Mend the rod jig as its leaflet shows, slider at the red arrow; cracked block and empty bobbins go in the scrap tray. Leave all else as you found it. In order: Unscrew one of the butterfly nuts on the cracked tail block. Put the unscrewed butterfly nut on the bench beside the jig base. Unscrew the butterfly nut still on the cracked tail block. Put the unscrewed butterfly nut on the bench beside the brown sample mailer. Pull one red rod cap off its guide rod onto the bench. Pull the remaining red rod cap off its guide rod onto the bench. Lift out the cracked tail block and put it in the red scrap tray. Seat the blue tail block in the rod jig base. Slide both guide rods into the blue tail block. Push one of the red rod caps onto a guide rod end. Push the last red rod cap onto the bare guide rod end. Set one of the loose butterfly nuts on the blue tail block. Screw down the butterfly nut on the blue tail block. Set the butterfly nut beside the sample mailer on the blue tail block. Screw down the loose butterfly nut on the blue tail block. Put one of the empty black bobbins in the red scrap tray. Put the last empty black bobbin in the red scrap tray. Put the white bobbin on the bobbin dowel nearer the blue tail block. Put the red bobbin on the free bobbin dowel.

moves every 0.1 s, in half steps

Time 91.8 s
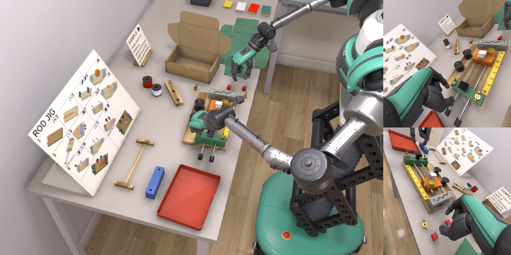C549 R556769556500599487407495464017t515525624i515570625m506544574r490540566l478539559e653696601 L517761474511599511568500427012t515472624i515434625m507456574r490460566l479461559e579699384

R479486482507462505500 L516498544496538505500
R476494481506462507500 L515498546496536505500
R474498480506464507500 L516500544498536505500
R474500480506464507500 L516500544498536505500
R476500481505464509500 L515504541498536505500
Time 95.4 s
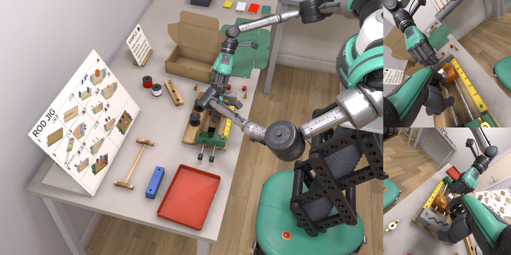C549 R537769542488599492478490403053t515514624i521580625m504584625r487581621l473584609e625706585 L528774502500600500477500403013t515472624i515434625m507456574r490460566l479461559e569707415

R500504500t500503500i500497500m500495500r500496500l500496500
Rm500496500r500498500
Ri500497500m500499500l500498500
Rt500499500i500499500l500501500
Rt500501500l500499500
Li500501500
R501508498 L500506500t500496500i500505500
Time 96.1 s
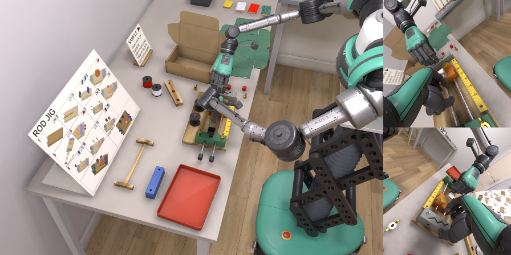C549 R537769542488599492478490403045t515516624i521576625m504577625r488577621l473579609e625707585 L528774502500600500477500403012t515472624i515434625m507456574r490460566l479461559e569707415

R499522497 L500516500
R499536497 L502524501t499496500i500505500
R501542498 L502526501t499496500i500505500
R502536501 L500524500t500496500i501505500
R500526500501498503500e496504494 L500522500t500496500i501506500
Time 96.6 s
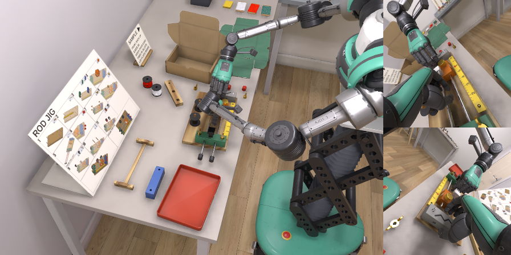C549 R537778541488599492478490403045t515517624i521576625m504577625r488577621l473579609e624710581 L528780503500600500477500403003t515466624i516442626m507456574r490460566l479461559e570709417

R500514500 L500518500t500496500i501506500
R501506498500500500500 L501514498t500496500i500506500
R500500500 L500510500t500496500
L500510500t500496500
L500508500t500496500i500501500
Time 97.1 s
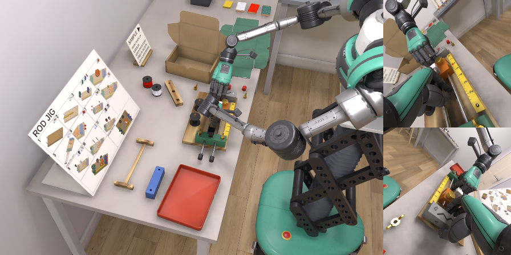C549 R537780541488599492478490403045t515517624i521576625m504577625r488577621l473579609e623710581 L528783503500600500477500403000t515462624i517449625m507456574r490460566l479461559e571711419

L501512498t500498499i500502499
Lt500495498i501505498m500500498r500500499l500500499
Lm500500497r500500497l500500498
L502512501500502500500m500500497l500500497
Lm500500497r500500497
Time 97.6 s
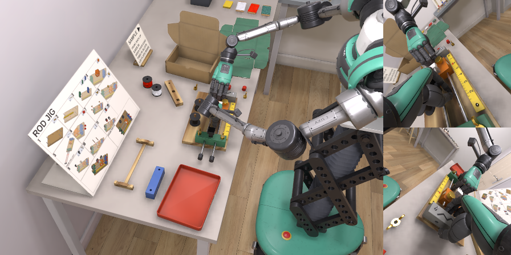C549 R537780541488599492478490403045t515517624i521576625m504577625r488577621l473579609e623710581 L528783503500600500477500403000t516461624i517450625m507456571r490460563l479461557e571711419

Lm500500497r500499498l500499498
hold
hold
R497500501 Lr500500499
hold
R497500501
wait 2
Rt500503500i500496500m500496500r500496500l500497500
Rt500509500i500490500m500490500r500491500l500491500
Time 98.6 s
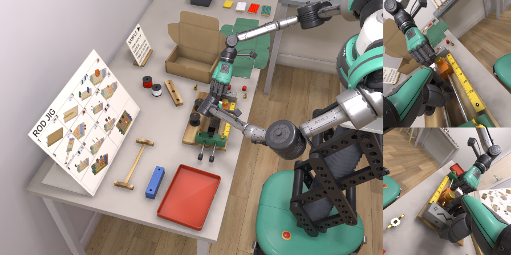C549 R537780541488599492478490403043t515518624i521575625m504576625r488577621l473578609e623710581 L528783503500600500477500403000t516461624i517450625m507456568r490459561l478460555e571711419

Rt500511500i500488500m500488500r500488500l500489500
Rt500510500i500494500m500495500r500490500l500490500
Rt500498500i500499500m500498500r500495500l500495500
Rt501508498i500495499m500498499r500499500l500496500
Rt502521494i499489497m500495498r500497499
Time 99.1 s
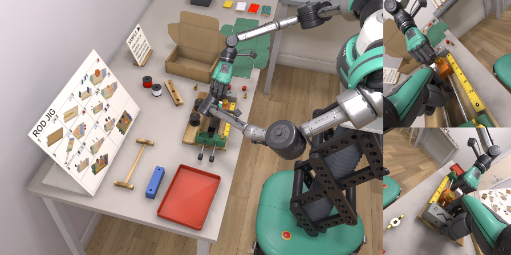C549 R537780541488599492478490403029t515523625i521567626m504567626r487567622l472566609e623710581 L528783503500600500477500403000t516461624i517450625m507456568r490459561l478460555e571711419

Rt503532489i499483495m500492497r500496499
Ri499484494
Rt503531489i500481494m500490497r501495498l500498500
R497498501
hold
R497494501t502530489i499482494r500496499
R499490502t502529490i499483495m500492497
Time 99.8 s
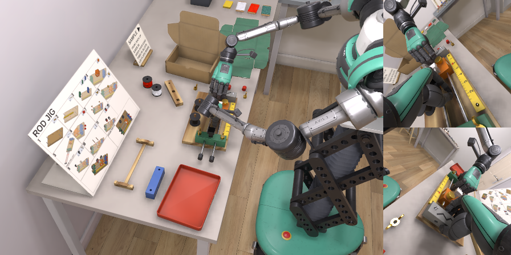C549 R537780541488599492478490403026t516525624i522566626m504566626r488566622l472562609e623710581 L528783503500600500477500403000t516461624i517450625m507456568r490459561l478460555e571711419

R499486502t502528491i499484495
R498484499t502526491
R498484499t501525492i499485495m500492497 L503512499500500500500
R500502500t501523493i499487496m500493498 L500500500
hold
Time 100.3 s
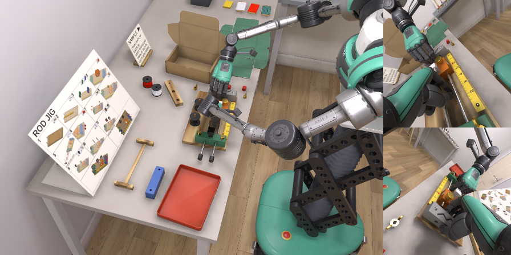C549 R537779541488599492478490403026t515525624i521566626m504566626r487566622l472562609e623709581 L528783503500600500477500403000t515461624i517450625m507456568r490459561l478460555e571711419

R500502500m501493497
Rr501497499
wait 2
Rt500513497i500492498m500496499r500498500
R500498500t500501500i500499500m500499500r499500500
Rt500499500i500501500m500501500r500501500l500501500
Rt500499500i500502500m500502500r500502500l500502500
Rt500499500i500502500m500502500r500503500l500503500 Lt500496499
Rt500498500i500503500m500503500r500503500l500503500
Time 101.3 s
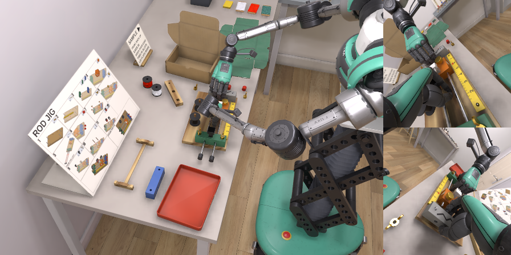C549 R537779541488599492478490403031t516522625i521568626m505568626r488568622l472563609e623710581 L527783503500600500477500403000t515461624i517450625m507456568r490459561l478460555e571711419

Rt499494499i500507499m500507499r500507500l500510500
Ri500508499m500508499r500508500l500512500 Li501504499
Rl500512500
Rt500499500
R492502503 L500504500
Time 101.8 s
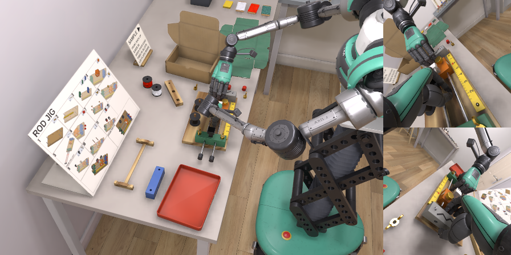C549 R537779541488599492478490403045t515517624i521577625m505577625r487577622l472578610e623710581 L527783503500600500477500403000t515461624i517449625m507456568r490459561l478460555e571711419

R475504507 L503510499
R462504507 L503512499
R460504506
R469504506
R485504504
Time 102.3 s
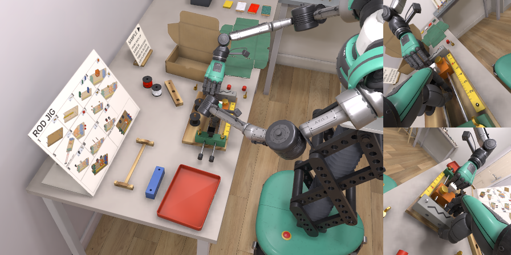C549 R529780543488599492478489403045t515517624i521577625m505577625r487577622l472579610e615709575 L528783503500600500477500403000t515461624i517449625m507456568r490459561l478460555e571711419

hold
R499500502
hold
Rt500506500i500496500m499496500r500495500l501496500
R498500499t500511500i500490500m499490500r500489500l501490500
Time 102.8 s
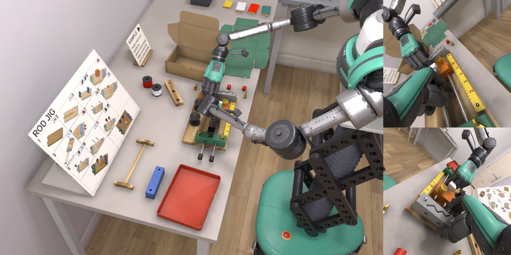C549 R528780543488599492478490403043t515518624i521576625m504576625r487577622l472578610e615709574 L528783503500600500477500403000t515461624i517450625m507456568r490459561l478460555e571711419

Rt500512500i500489500m500489500r500487500l500489500
Rt500501500i500498500m500499500r500496500l500496500
Rt501508498i499500499m500502499
Rt502520494i499494498m500500499
Rt503529490i499488497m500495498
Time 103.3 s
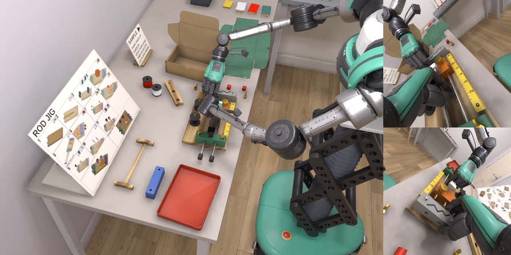C549 R528780544488599493478490403029t515525624i521568624m504570624r487568622l473570610e615709574 L528783503500600500477500403000t515461624i517450625m507456568r490459561l478460555e571711419

hold
Rt503528490i500485496m500492498r500496500l500496500
hold
R497496497r500495498
R497496497t503529490i499485496r501494498
R497492497r501495499
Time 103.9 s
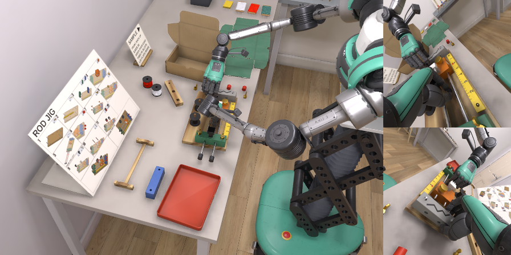C549 R528780544488599492478490403026t516527624i521567625m504568624r487566622l472567610e615709574 L527783503500600500477500403000t515461624i517450625m507456568r490459561l478460555e571711419

R497488497r501497499
R497484497
R497480497 L503514497
R497476497 L503514497
R498502499500500500500 L500498500
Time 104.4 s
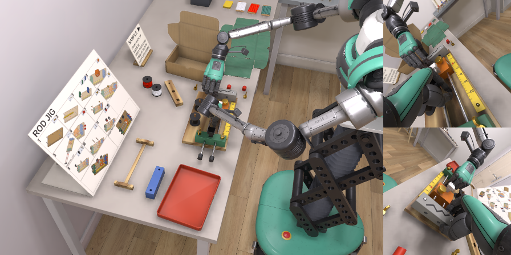C549 R528778544488599493478490403026t516527624i521567625m504568625r488566622l472567610e615708575 L527783503500600500477500403000t515461624i517450625m507456568r490459561l478460555e571711419

hold
hold
hold
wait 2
R500500500500500500500
hold
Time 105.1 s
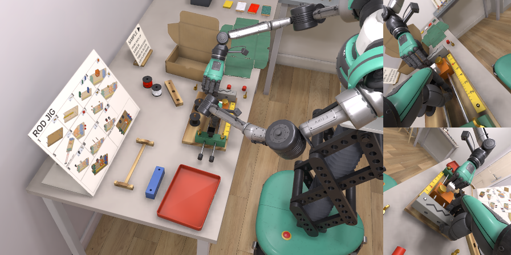C549 R528778544488599493479490403026t516527624i521567625m504568624r488566621l472567610e615708575 L528783503500600500477500403000t515461624i517450625m507456568r490459561l478460555e571711419

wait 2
Rt501523492i500488496m501495498r500498500
Rt500509498i500495499m500498500r500499500
Rt500499500i500501500m499500500r500501500
Rt500499500m500501500l500502500
Rt500499500i500502500m500502500r500502500l500503500
Rt500498500i500502500m500502500r500503500l500504500
Rt500494500i500505500m500505500r500507500l500506500 L500500500
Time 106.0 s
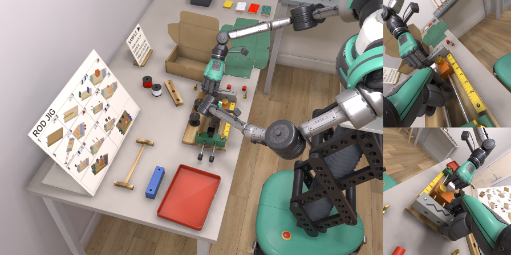C549 R528778544488599493479490403031t516524624i521570625m504570625r487569622l472569610e615709575 L527783503500600500477500403000t515461624i517450625m507456568r490459561l478460555e571711419

Rt500491500i500507500m500507500r500509500l500510500
Rt500494500i500505500m500505500 Lt500496499
Ri500502500r500503500
Li500503499
R499504497 L501504498t500497499
